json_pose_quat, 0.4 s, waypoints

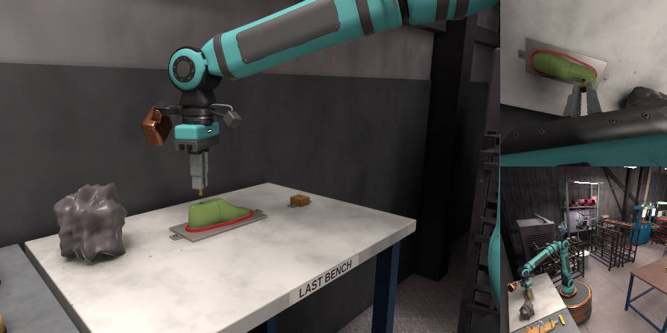R 470 415 104, 0 0 -100, -76 64 0, 11. Camera -236 592 287, 91 -37 -20, -38 -93 -1
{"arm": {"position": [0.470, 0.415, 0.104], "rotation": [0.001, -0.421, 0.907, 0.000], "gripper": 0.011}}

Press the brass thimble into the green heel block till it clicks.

{"arm": {"position": [0.470, 0.416, 0.087], "rotation": [-0.022, -0.419, 0.908, -0.001], "gripper": 0.000}}
